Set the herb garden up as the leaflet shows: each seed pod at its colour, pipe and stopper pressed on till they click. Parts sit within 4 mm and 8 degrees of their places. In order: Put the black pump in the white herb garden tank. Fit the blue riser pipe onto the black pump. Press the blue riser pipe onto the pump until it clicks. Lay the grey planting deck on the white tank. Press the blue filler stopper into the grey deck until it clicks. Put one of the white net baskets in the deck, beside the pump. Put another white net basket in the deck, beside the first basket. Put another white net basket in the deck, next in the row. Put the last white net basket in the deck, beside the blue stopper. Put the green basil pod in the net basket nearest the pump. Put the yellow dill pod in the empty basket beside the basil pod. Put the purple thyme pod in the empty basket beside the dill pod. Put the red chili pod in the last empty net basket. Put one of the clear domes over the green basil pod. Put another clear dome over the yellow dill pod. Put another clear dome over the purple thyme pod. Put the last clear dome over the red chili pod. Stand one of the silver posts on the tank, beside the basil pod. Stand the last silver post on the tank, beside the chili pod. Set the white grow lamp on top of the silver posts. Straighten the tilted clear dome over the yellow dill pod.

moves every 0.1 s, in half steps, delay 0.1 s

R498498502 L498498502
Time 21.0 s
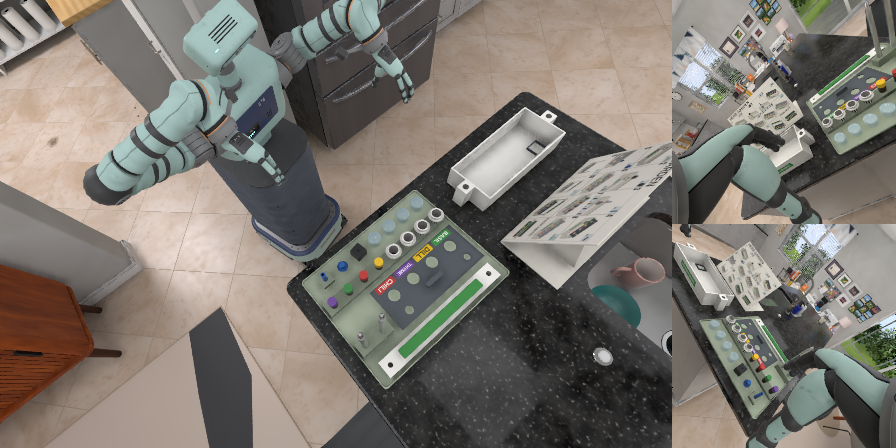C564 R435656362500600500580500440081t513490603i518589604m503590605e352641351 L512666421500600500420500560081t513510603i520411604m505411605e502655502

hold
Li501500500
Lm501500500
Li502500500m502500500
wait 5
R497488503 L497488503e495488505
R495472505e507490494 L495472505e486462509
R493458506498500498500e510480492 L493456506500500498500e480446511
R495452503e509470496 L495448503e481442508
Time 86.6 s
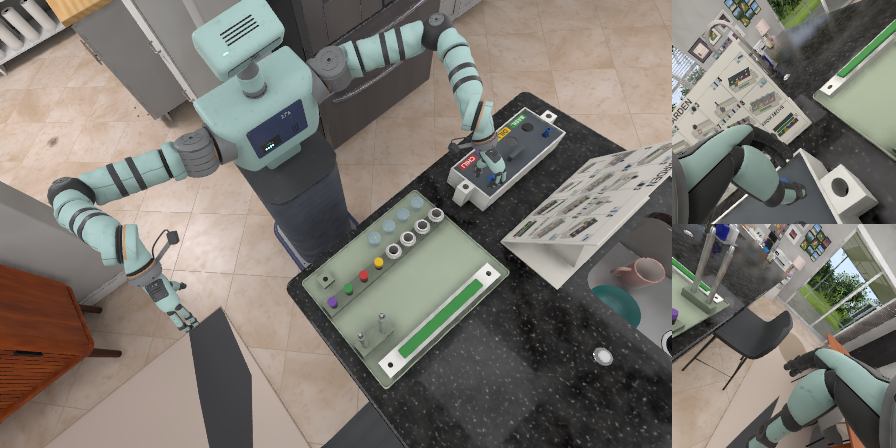C564 R388680291500600500543500410081t513490603i518589604m503590605e318653353 L574717378496600501431497572036t512486605i520437606m506438606e547663468

L405516459500512498500
L408516461498512498500t500501500
L414514463498512498500
L435510473500508498500
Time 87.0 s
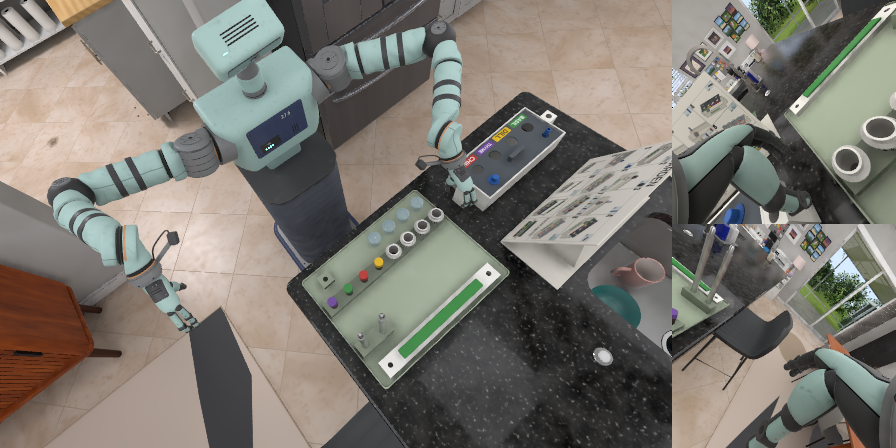C564 R388680291500600500543500410081t513490603i518589604m503590605e318653353 L553721368499600500438499578052t512493604i520429606m506428605e548664460

L455506481500506498500
L478502492
L494498499
hold
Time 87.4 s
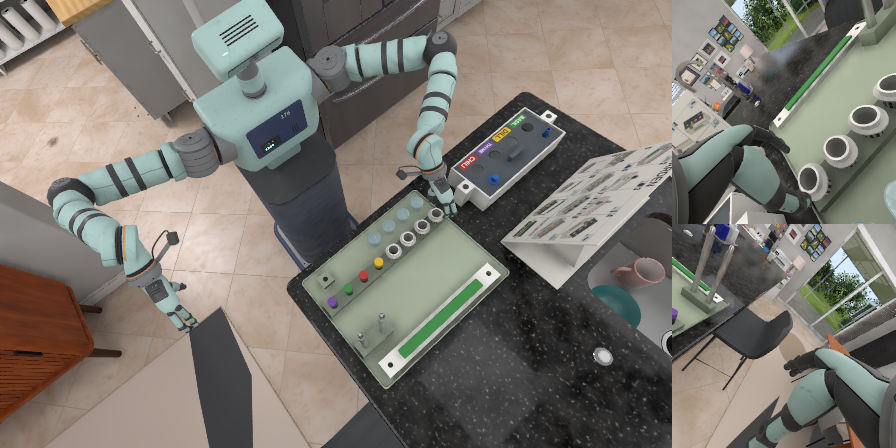C564 R388680291500600500543500410081t513490603i518589604m503590605e318653353 L543723363501600500442500581053t513493605i520428606m506428605e548666454

hold
hold
hold
L501520504t500496500i500503500m500505500
L501542506
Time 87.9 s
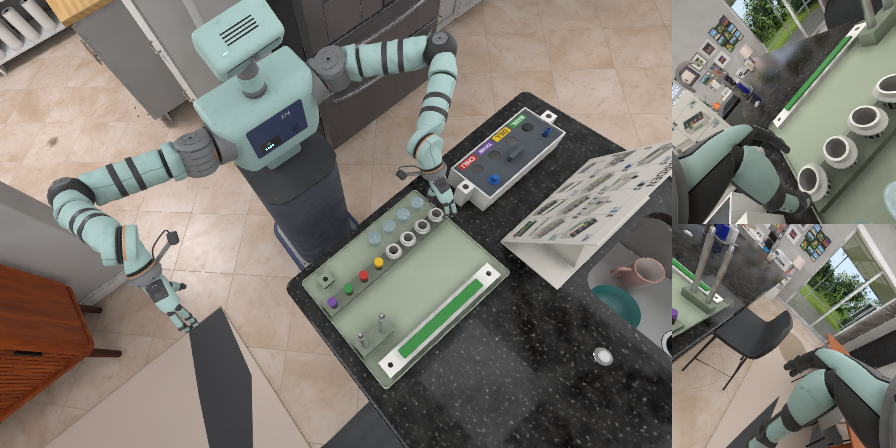C564 R388680291500600500543500410081t513490603i518589604m503590605e318653353 L543723363500600500442500581053t513493605i520428606m506428605e548666454

L501542504t500496500i500503500m500505500
L500534502t500496500i500504500m500505500
L498520502t500496500i500505500m500505500
L498504502t500496500i500505500m500505500
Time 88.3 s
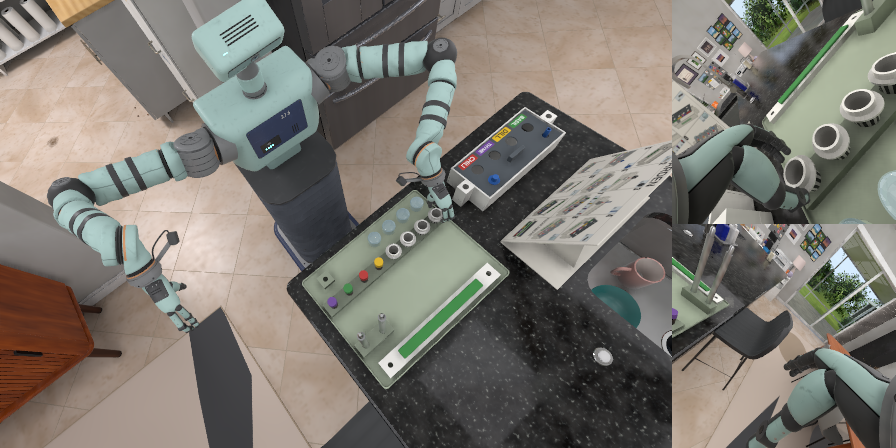C564 R388680291500600500543500410081t513490603i518589604m503590605e318653353 L543733364500600500442500581043t513489605i520432606m506434605e548670453

Lt500496500i500506500m500505500
Lt500496500i500507500m500505500
Lt500495500i500507500m500501500
Lt500500499i500507500
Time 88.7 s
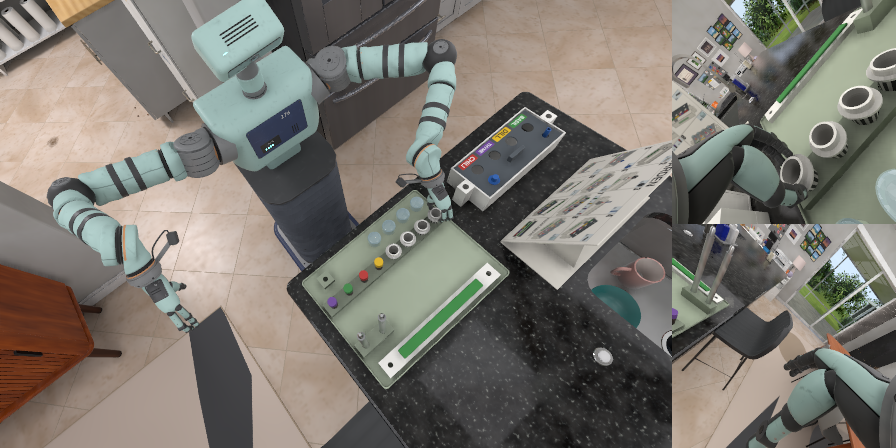C564 R388680291500600500543500410081t513490603i518589604m503590605e318653353 L543733363500600500442500581034t513485605i520439606m506439606e548671453

hold
Lt500495499i499504499m500503499
Lt501490499i499506498m500505499
Lt501487498i499507497m500506498
hold
L499494504i499508498
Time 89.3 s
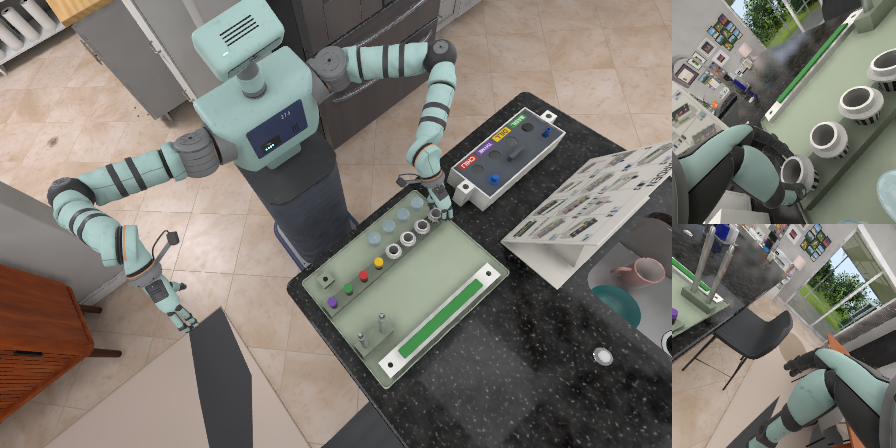C564 R388680291500600500543500410081t513490603i518589604m503590605e318653353 L543733363500600500442500581031t513484604i520441606m506439605e548671453

L499474504
L501452504t501490499i499507499e497468503
Re501504496 L506436509t501492499i499506499m500505499e496464511
L516432517500498500500e499466523
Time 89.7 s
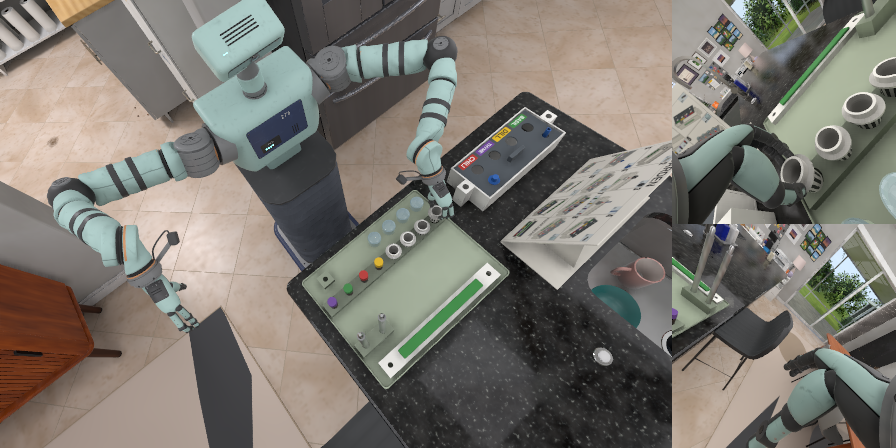C564 R388680291500600500543500410081t513490603i518589604m503590605e318652353 L543728364500600500442500581031t513484604i520442606m506439605e548667454

L538436533500494502500
L558438549500492502500t500492499i499507499
L568452561500488500500
L576464566500486500500t501491498i499507498
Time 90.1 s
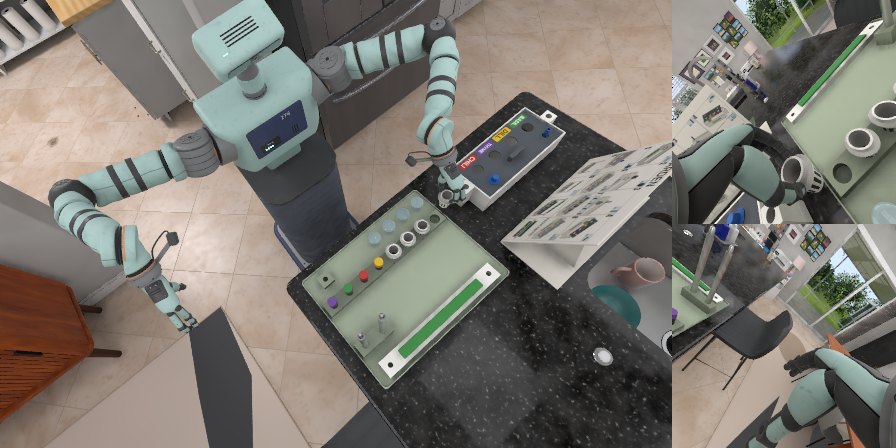C564 R388680291500600500543500410081t513490603i518589604m503590605e318653353 L551714370500600500439500579028t513483604i520442606m506442605e547660463

L578474567500484500500t501489498i499507498m500503499
L578482569500484500500t502489498
L578488569502484500500t502488498i499508498
L578490569502484498500
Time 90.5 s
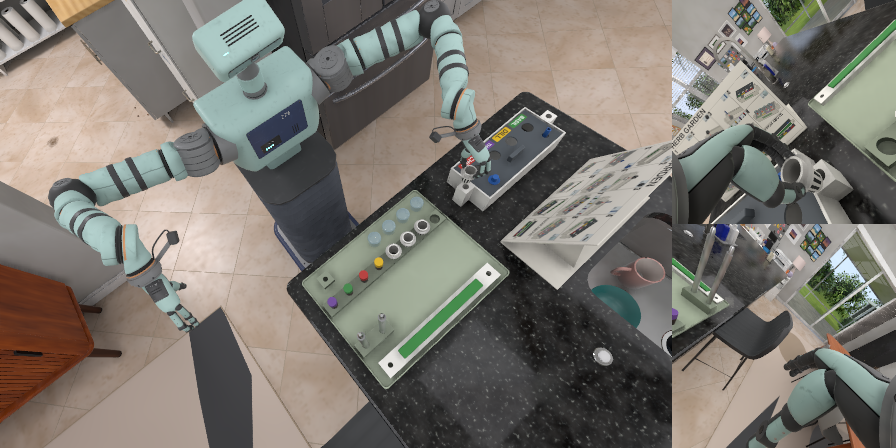C564 R388680291500600500543500410081t513490603i518589604m503590605e318653353 L568709385499600499430500571028t512483604i520442606m506442605e545658477

L580492569500486498500
L580492569500486500500
L578492569500486500500
L578492569500486498500
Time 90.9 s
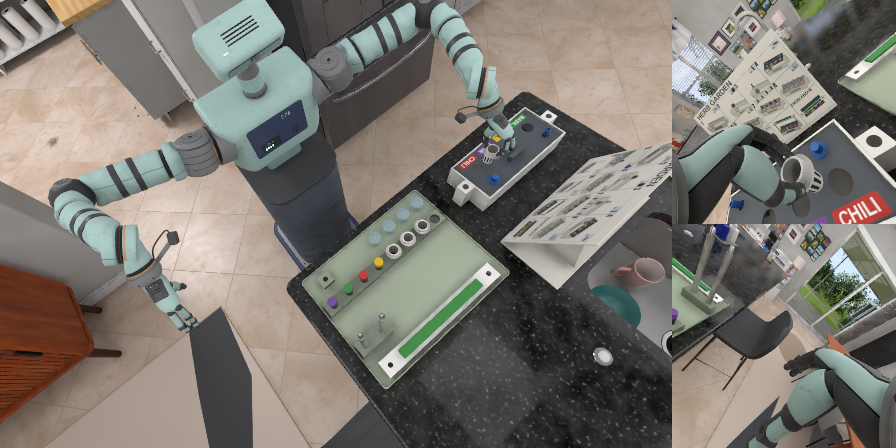C564 R388680291500600500543500410081t513490603i518589604m503590605e318653353 L586707401499600500422500563028t512483604i521442606m506442605e542658485

L578494569502486498500
L578492569502486500500
L578492567500486500500
L578492565500486498500
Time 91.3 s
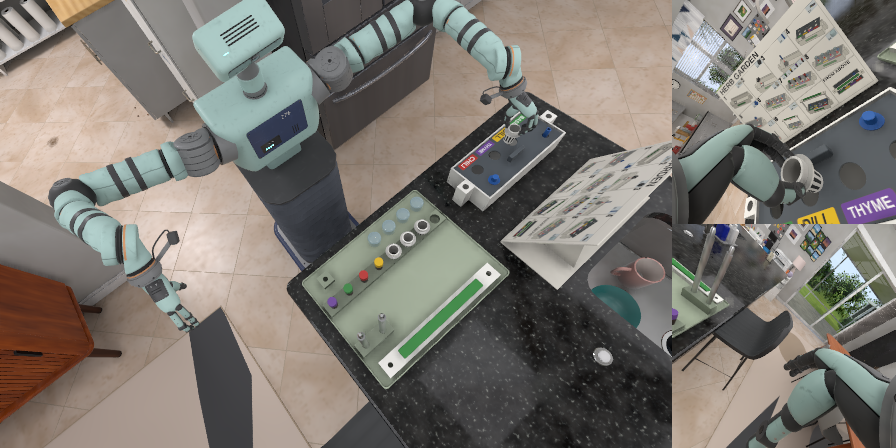C564 R388680291500600500543500410081t513490603i518589604m503590605e318653353 L604706416499600500416499555028t512482604i521442606m506442605e541658489

L573502564500486498500e506502489
L563514556500488498500
L538524535502492498500
L513532512
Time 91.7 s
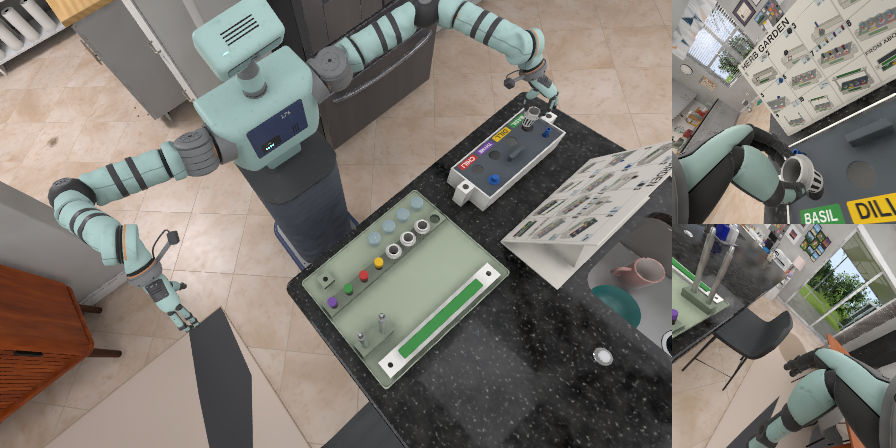C564 R388680291500600500543500410081t513490603i518589604m503590605e318653353 L620707430500600499411500546028t512482604i521442606m506442605e542659487

L500520502
hold
hold
hold
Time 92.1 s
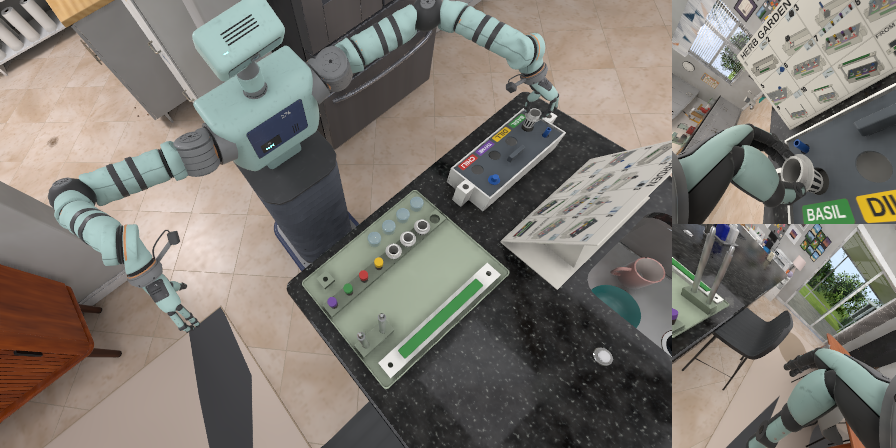C564 R388680291500600500543500410081t513490603i518589604m503590605e318653353 L622712432500600500411500545028t512482604i521442606m506442605e543660487

hold
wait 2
L498496498
hold
hold
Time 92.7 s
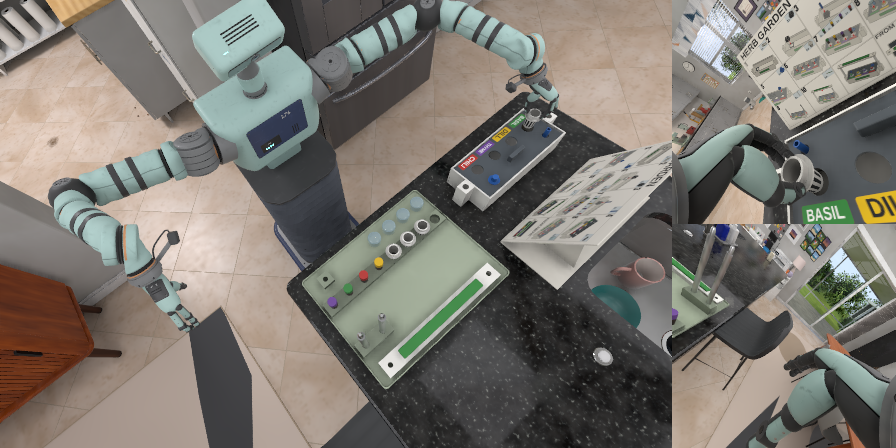C564 R388680291500600500543500410081t513490603i518589604m503590605e318653353 L622712431500600500411500545028t512482604i521442606m506442605e543660486

hold
L498510502496500499500
L500522502
L500532502498500498500
L500542500
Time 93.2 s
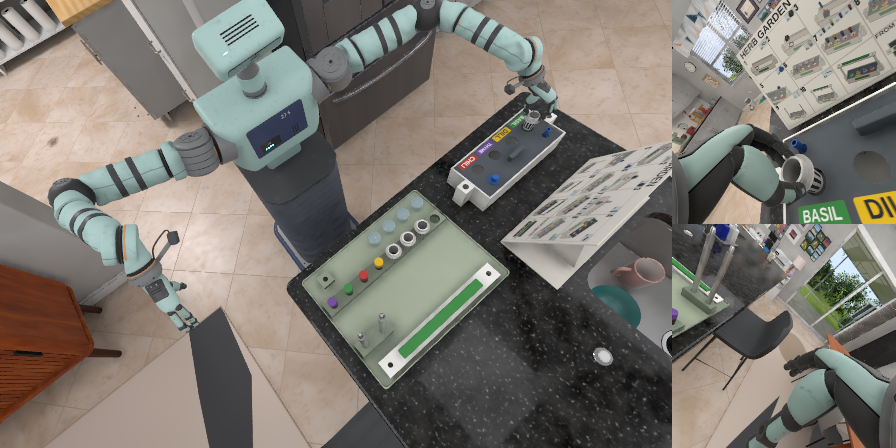C564 R388680291500600500543500410081t513490603i518589604m503590605e318653353 L622715431501600498411501545028t512482604i521442606m506442605e543661487

L498540500
L498532500
L498518500
hold
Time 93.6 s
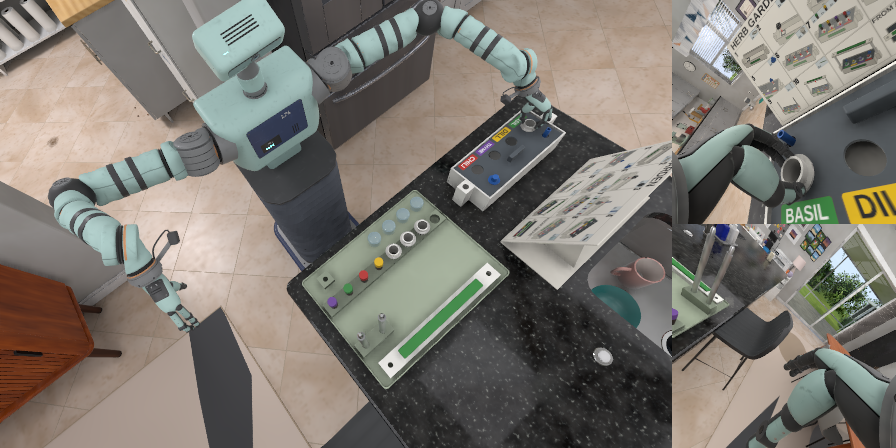C564 R388680291500600500543500410081t513490603i518589604m503590605e318653353 L622724431501600498411502545028t512482604i521442606m506442605e544664486

hold
L498498502t501494499i499504499m500501500
L498498502500502500500t500501500i500501500m500501500
Li500499500m500499500
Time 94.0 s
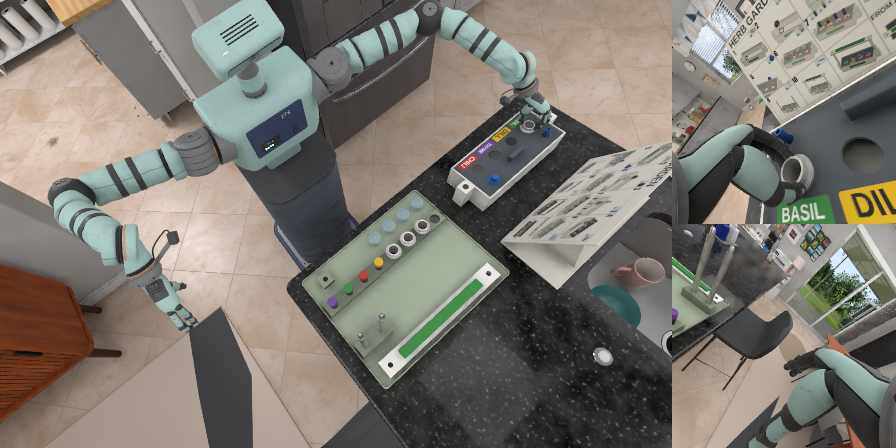C564 R388680291500600500543500410081t513490603i518589604m503590605e318653353 L622725431501600498411502545028t512483604i520442606m506442605e544664486

L498494502500502500500t500501500i500498500m500498500
L498472500t500502500i500497500m500497500
L493448495500502500500t500503500i500497500m500497500
L471444480500506500500t500508500i500491500m500492500
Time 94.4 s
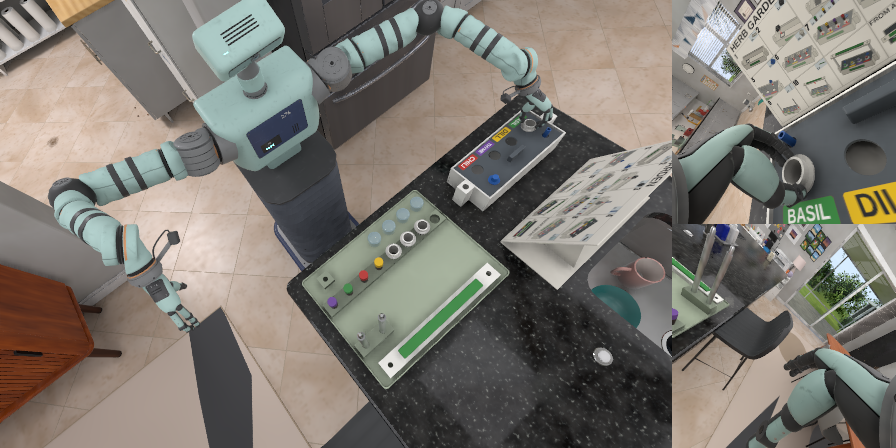C564 R388680291500600500543500410081t513490603i518589604m503590605e318653353 L622721431501600498411502546033t512485605i521439606m506440605e543663486

L449454464500512500500t501508500i500489499m500489500
L432474449500514500500
L421492437500514500500t500502500
L418500432500514502500
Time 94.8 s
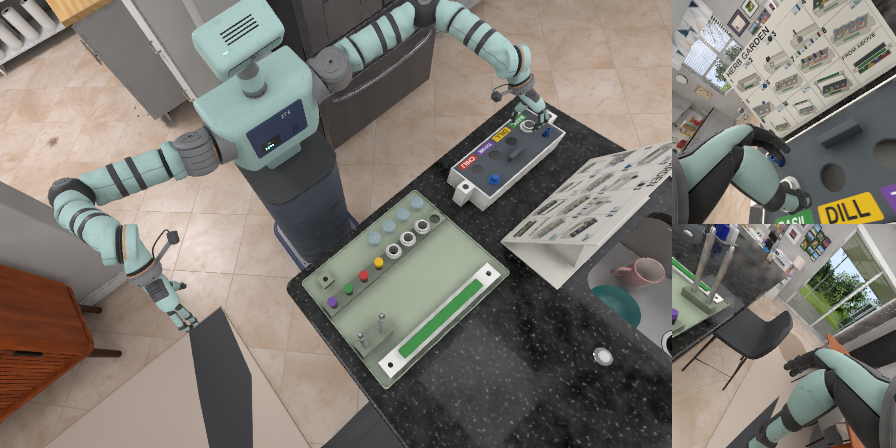C564 R388680291500600500543500410081t513490603i518589604m503590605e318653353 L610714422501600498416502554051t513493605i521429605m506429605e541660489

L416502432500514502500i499500500
L416502432500514500500
L416502434500512500500
L417502436500512502500e509498474
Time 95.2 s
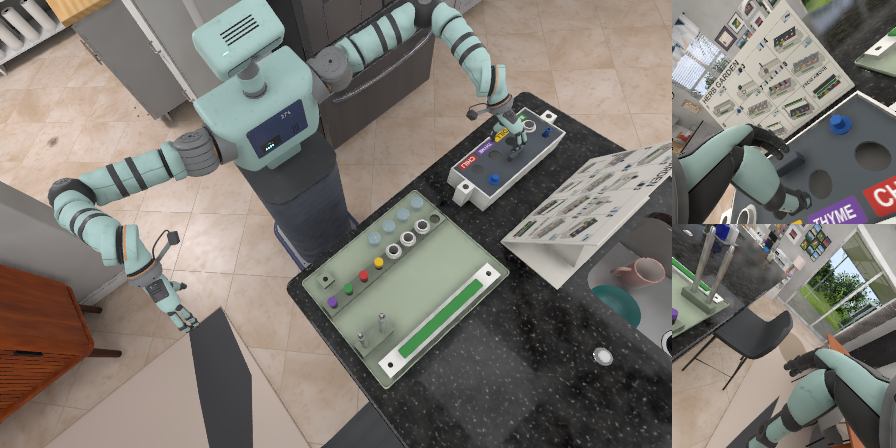C564 R388680291500600500543500410081t513490603i518589604m503590605e318653353 L592715406502600499422502562052t512493605i520428605m506428605e542659488

L416504434500514502500e511498465
L418504434500514502500
L418506434500514502500
L416508434498516500500
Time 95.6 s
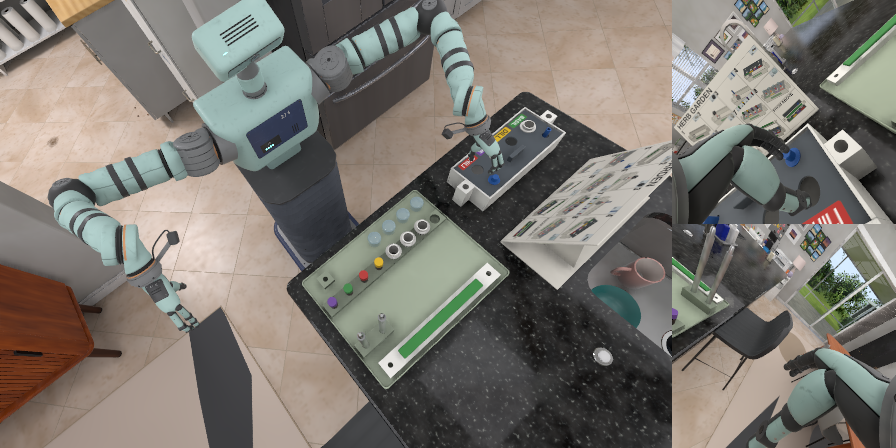C564 R388680291500600500543500410081t513490603i518589604m503590605e318653353 L574716391501600499428501570052t512493605i520428605m506428605e544659481

L417510436498516500500
L419510436500516502500
L418510434500514502500
L418512434500514500500e505510427
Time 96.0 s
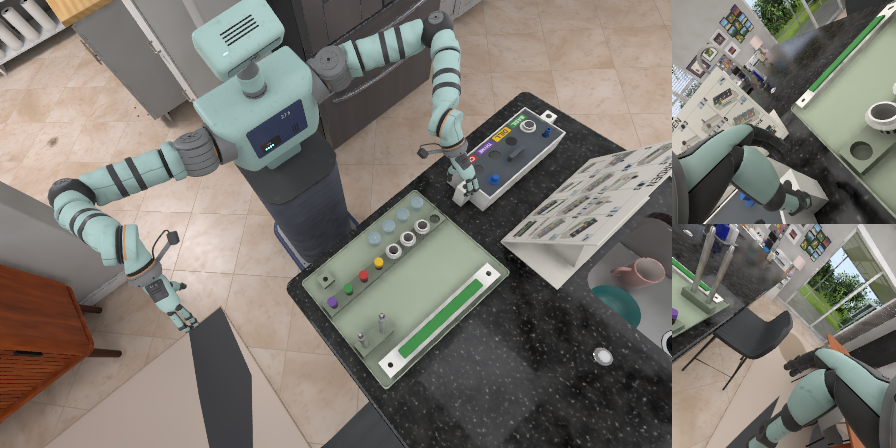C564 R388680291500600500543500410081t513490603i518589604m503590605e318653353 L556719375500600499437501578052t512493605i520428605m506428605e547662469

L419512436500514500500e500508424
L419510440500514500500
L427508444500512500500
L443504455500510500500
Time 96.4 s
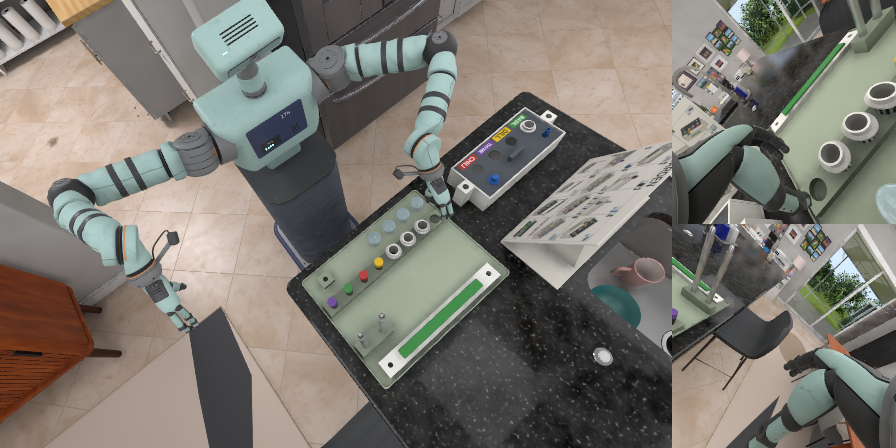C564 R388680291500600500543500410081t513490603i518589604m503590605e318653353 L538722360500600500445500584052t512493605i520428605m506428605e547664453

L461504472498506500500
L481500488498504500500
L496498499
hold
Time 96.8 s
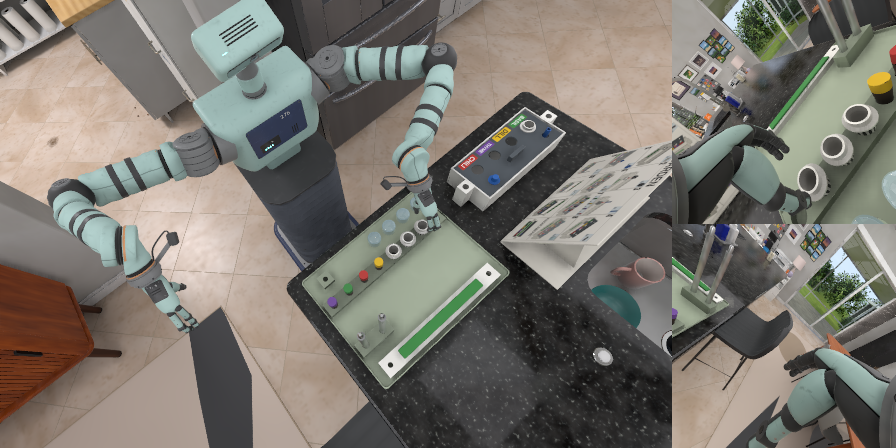C564 R388680291500600500543500410081t513490603i518589604m503590605e318653353 L531723354500600500449500586052t512493605i520428605m506428605e546666444

hold
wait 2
L501498504
L501498506
hold
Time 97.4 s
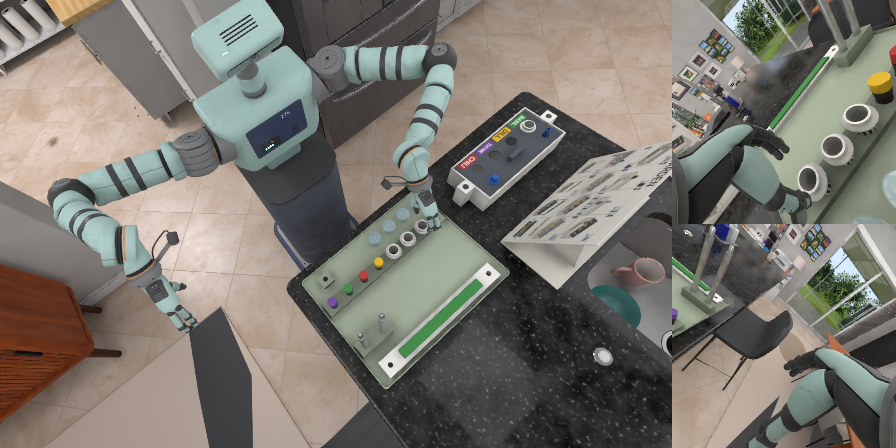C564 R388680291500600500543500410081t513490603i518589604m503590605e318653353 L531723354500600500449500586052t512493605i520428605m506428605e546666444

hold
hold
L500520502t500495500i500506500m500505500
L500540502500498502500
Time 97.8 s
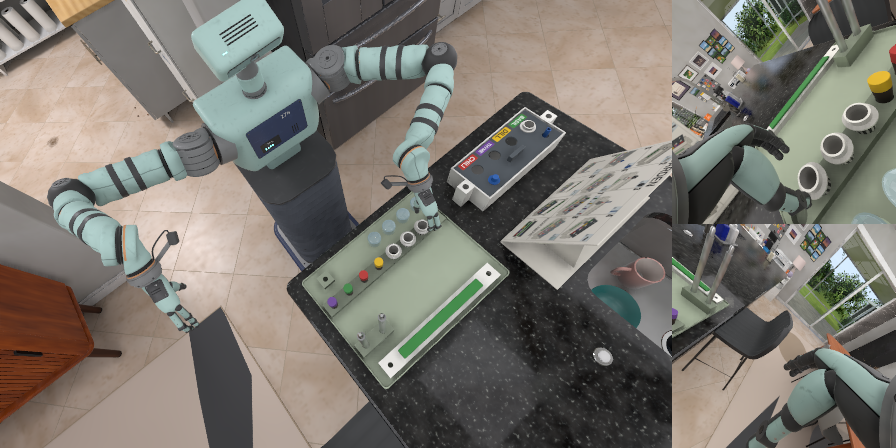C564 R388680291500600500543500410081t513490603i518589604m503590605e318653353 L531724355500600499449501586052t512493605i520428605m506429605e546666444

L500542502i500506500m500505500
L501536504500500500500t500496500i500505500m500505500
L501520504t500496500i500504500m500505500
Lt500496500i500504500m500505500
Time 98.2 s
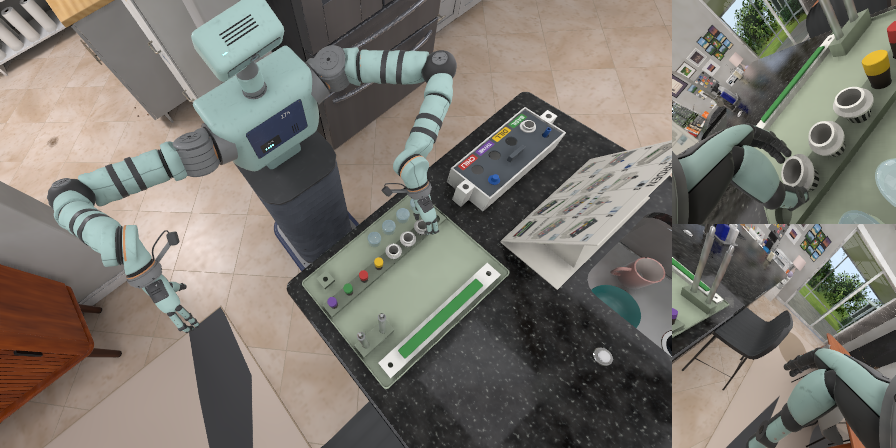C564 R388680291500600500543500410081t513490603i518589604m503590605e318653353 L532733355499600500449500586039t512487605i520436605m506435605e546671443

Lt500496500i500504500m500505500
Lt500495500i500504500m500502500
Lt500495500i500504500m499500500
Lt500500499i500504501
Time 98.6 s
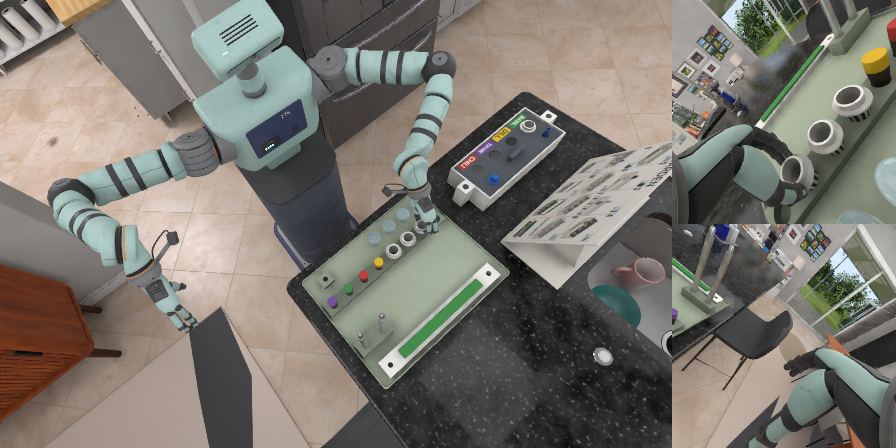C564 R388680291500600500543500410081t513490603i518589604m503590605e318653353 L532733355500600500449500586032t512484605i520440605m506438606e547672443

Lt501496499i500501500m500503499
Lt501492499i500503499m500505499
Lt501489498i499505498m500506498
hold
Lt501489498i499506499m500507498
L498494502
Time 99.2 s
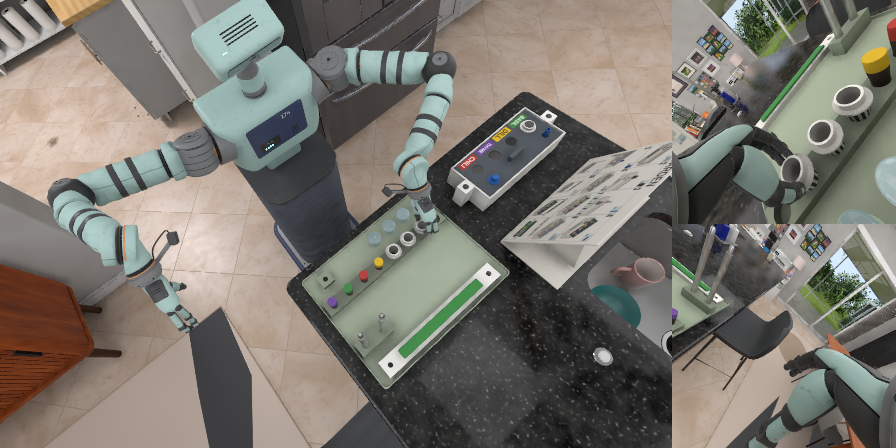C564 R388680291500600500543500410081t513490603i518589604m503590605e318653353 L532733355500600500449500586030t513482604i520440605m505438605e547672443

L498476502t501490498
L501454504
L508440510
L518436519500498500500
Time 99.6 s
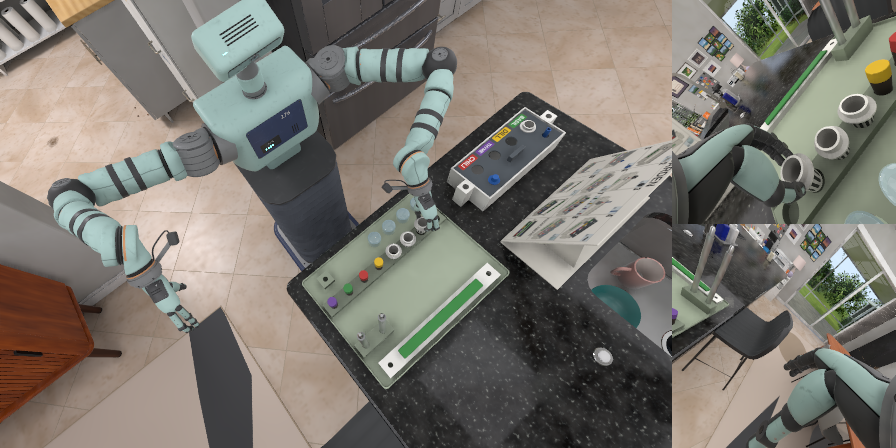C564 R388680291500600500543500410081t513490603i518589604m503590605e318653353 L532727355500600500449500586030t513482604i520440605m505438605e547669444

L538444535500494500500
L558454551500490500500
L568462559500486500500e501474563
L573468562500486500500e499478564
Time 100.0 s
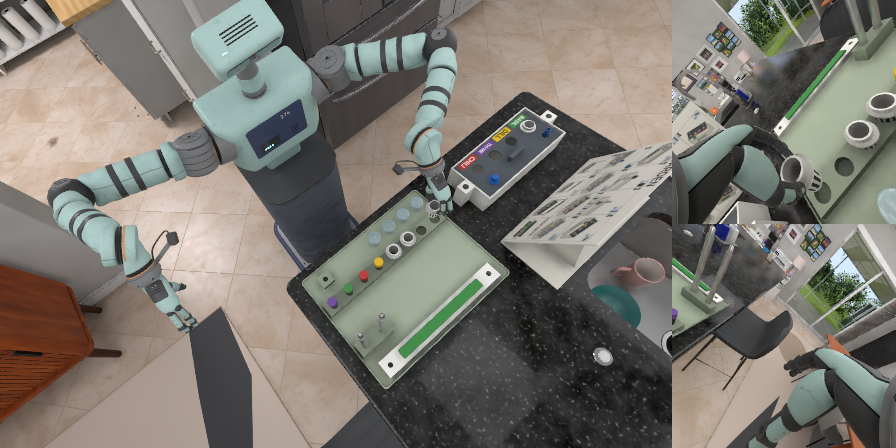C564 R388680291500600500543500410081t513490603i518589604m503590605e318653353 L542716363500600500444500583030t513482604i520440605m505438605e547663454

L573472564502486500500e498486566
L576474566502486500500e495488560
L576480566500484500500e492490559
L576480566500484500500
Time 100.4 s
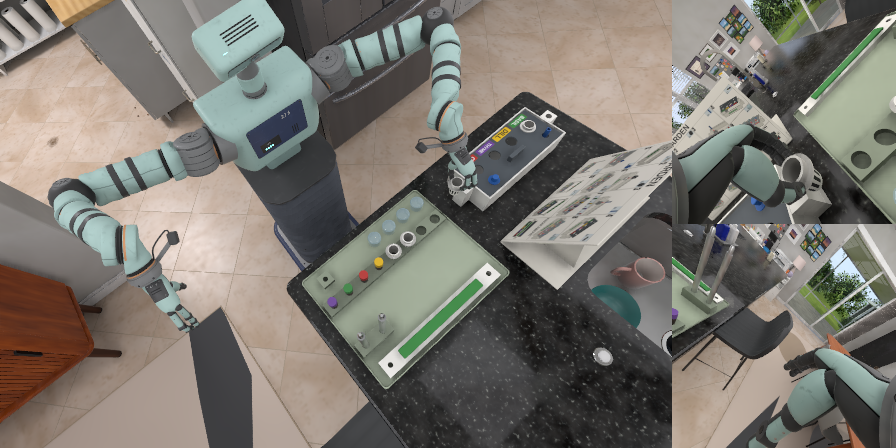C564 R388680291500600500543500410081t513490603i518589604m503590605e318653353 L558710378499600500435500576030t513482604i520440605m505438605e546659468

L576486566502484500500
L576490566500484500500
L576490566500486500500
L576490566500488498500
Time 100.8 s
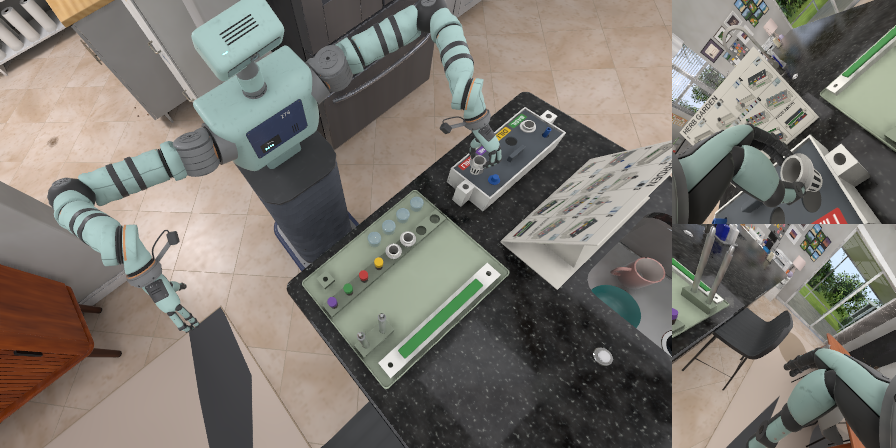C564 R388680291500600500543500410081t513490603i518589604m503590605e318653353 L575708392499600500426500568030t513482604i520440605m505438605e544657480

L574490566502488498500
L573490564502486500500
L573492564500486500500
L573492564500488498500
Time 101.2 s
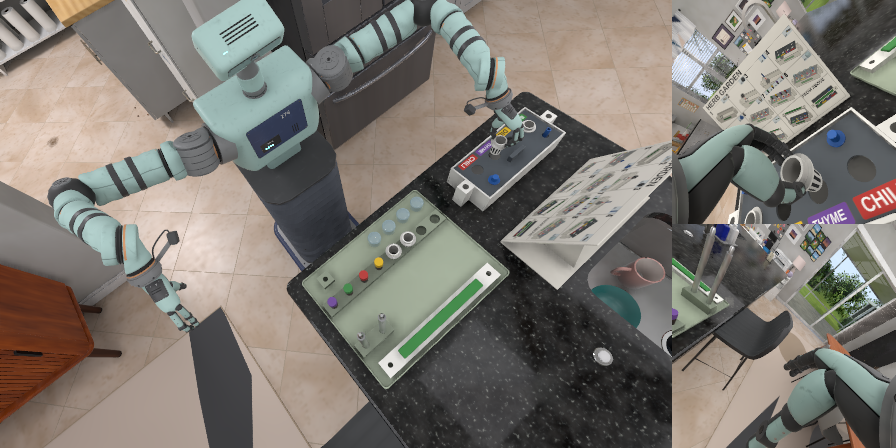C564 R388680291500600500543500410081t513490603i518589604m503590605e318653353 L592706407499600500420499560030t513482604i520440605m505438605e541657487

L568502561500488498500
L558514551500488500500
L535526531
L513530512
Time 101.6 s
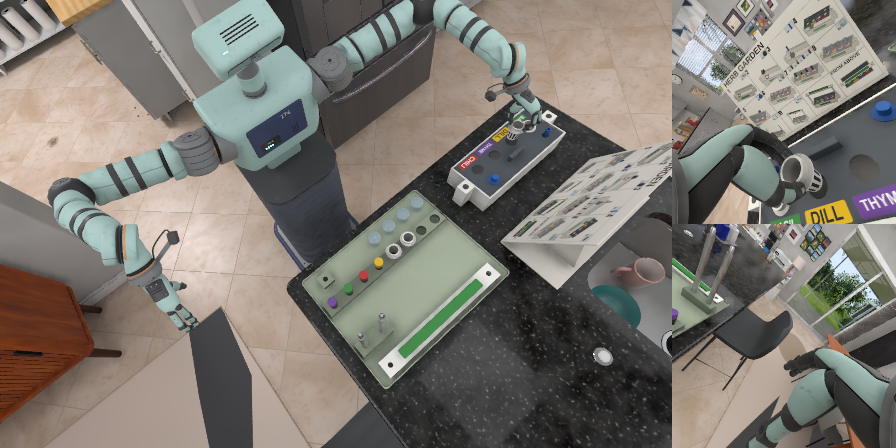C564 R388680291500600500543500410081t513490603i518589604m503590605e318653353 L606708419499600500415499553030t513482604i520440605m505438605e541658489

L501518504
hold
L496496501500498498500
hold
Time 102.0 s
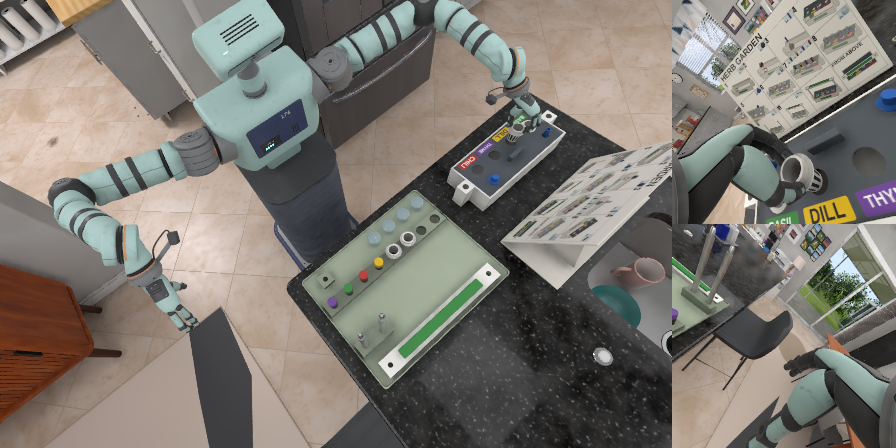C564 R388680291500600500543500410081t513490603i518589604m503590605e318653353 L607712420499600500415500553030t513482604i520440605m505438605e541659489

L498496500500500500500
hold
hold
hold
hold
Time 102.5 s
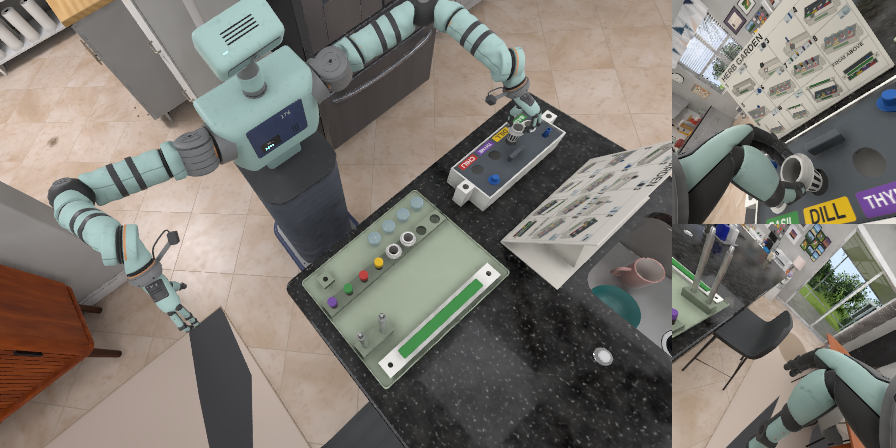C564 R388680291500600500543500410081t513490603i518589604m503590605e318653353 L607712420500600500415500552030t513482604i520440605m505438605e541659489

L496496501
hold
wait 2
L500510502498500500500
L502524502496500501500
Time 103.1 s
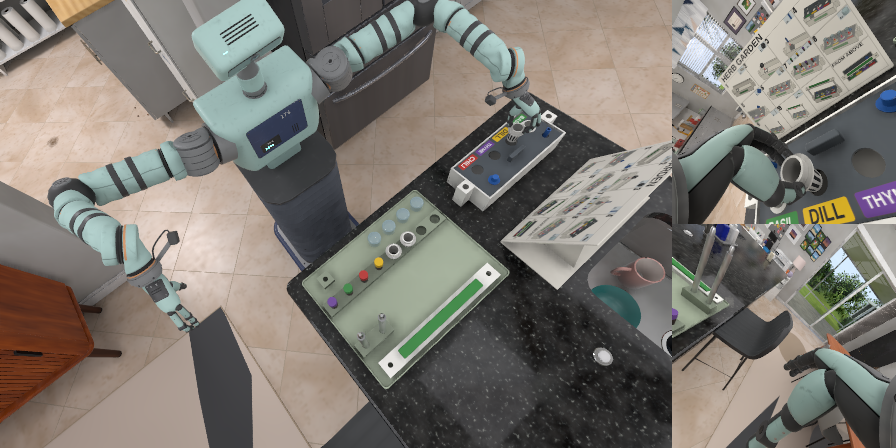C564 R388680291500600500543500410081t513490603i518589604m503590605e318653353 L607712419500600500415500552030t513482604i520440605m505438605e541659489

L500536502496500501500
L498542502
L498538502
L498532502
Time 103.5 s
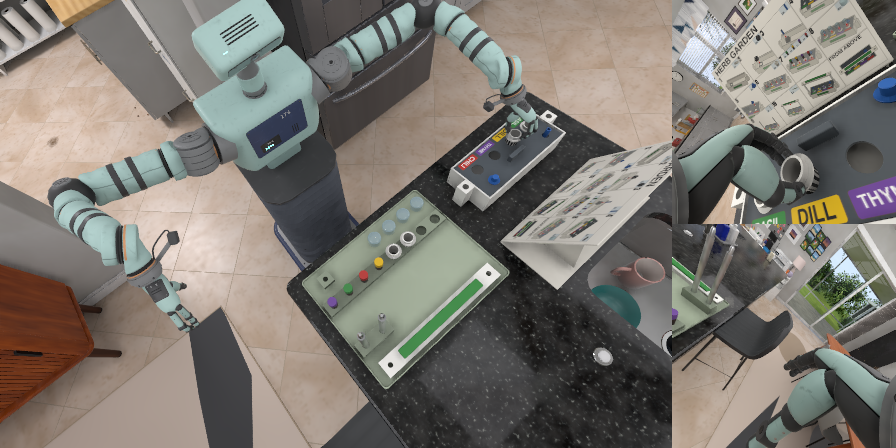C564 R388680291500600500543500410081t513490603i518589604m503590605e318653353 L607720419499600498415500552030t513482604i520440605m505438605e542661489

L498518500
hold
hold
L498496502500502498500t500492499i499505499m500505499
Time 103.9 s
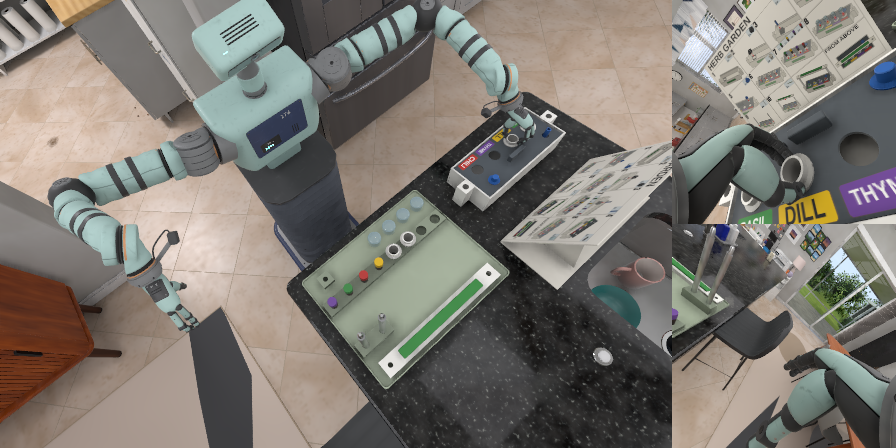C564 R388680291500600500543500410081t513490603i518589604m503590605e318653353 L607725419499600498415500552030t513482604i520440605m505438605e542662488

Lt500497500i500502500m500502500
L498496500500502500500t500501500i500499500m500499500
L498492500t500501500i500498500m500498500
L498470500500502500500t500502500i500498500m500498500
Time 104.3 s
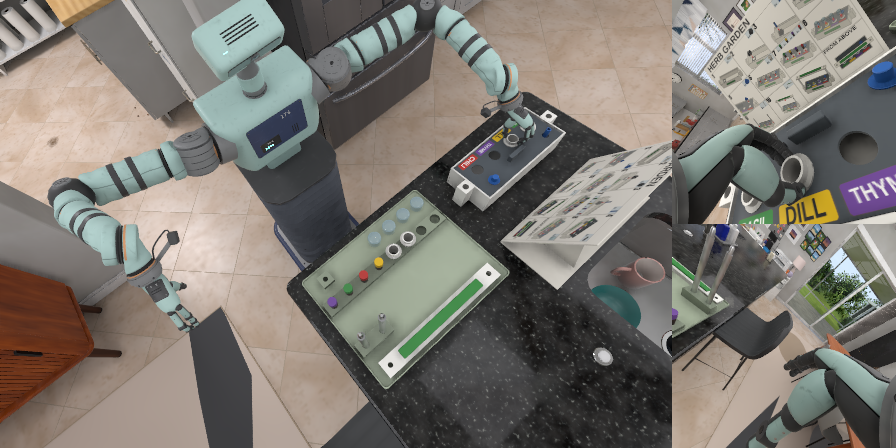C564 R388680291500600500543500410081t513490603i518589604m503590605e318653353 L607725419499600498416501554032t512483605i520439606m505438606e542662488

L496448499t500503500i500497500m500497500
L481440490500504500500t500506500i500493500m500494500
L466446477500508500500t500508500i500491500m500492500
L444470457500510500500
